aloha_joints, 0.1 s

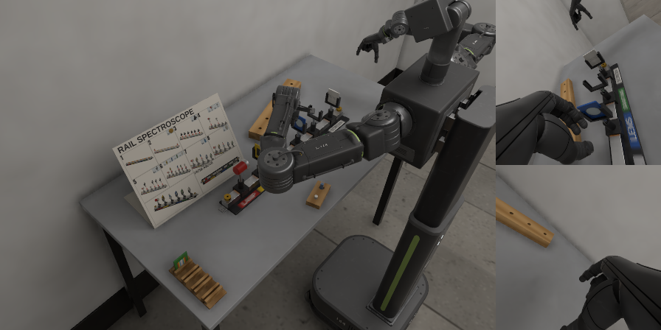R joints 121 96 -120 124 69 -60 33, 442 -391 211, 0 1 -100, 100 0 0, 52, tips 13 -4 105, 12 83 105, 6 36 62, -8 34 55, -18 33 50. L joints 73 69 -73 132 85 -55 1, 407 146 205, 2 -4 -100, -49 87 -5, 17, tips 13 -25 105, 20 -54 105, 5 -54 106, -8 -34 55, -18 -33 50. Torso joints 779. Base. Camera -248 1074 1113, 48 -52 -71, -73 -68 -1
[1.270, 1.205, -1.279, 2.303, 1.487, -0.955, 0.019, 0.21, 0.013, -0.025, 0.105, 0.020, -0.054, 0.105, 0.005, -0.054, 0.106, -0.008, -0.034, 0.055, -0.018, -0.033, 0.050, 2.119, 1.672, -2.090, 2.156, 1.212, -1.055, 0.575, 0.64, 0.013, -0.004, 0.105, 0.012, 0.083, 0.105, 0.006, 0.036, 0.062, -0.008, 0.034, 0.055, -0.018, 0.033, 0.050, 0.779, 0.000, 0.000, 0.000]

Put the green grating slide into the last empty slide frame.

[1.230, 1.451, -1.252, 2.309, 1.590, -0.910, -0.092, 0.21, 0.013, -0.025, 0.105, 0.020, -0.054, 0.105, 0.005, -0.055, 0.106, -0.008, -0.033, 0.055, -0.017, -0.032, 0.050, 2.119, 1.670, -2.090, 2.156, 1.210, -1.055, 0.576, 0.64, 0.012, -0.005, 0.104, 0.012, 0.083, 0.105, 0.006, 0.037, 0.061, -0.008, 0.034, 0.055, -0.018, 0.033, 0.050, 0.779, 0.000, 0.000, 0.000]
